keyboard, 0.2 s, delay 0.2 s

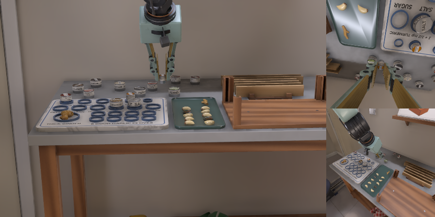R -8 379 1638, 1 83 56, -100 2 -1, 20. Camera 472, 0 29 96, 100 1 0

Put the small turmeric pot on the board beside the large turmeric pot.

> a12 f12 s16 x2
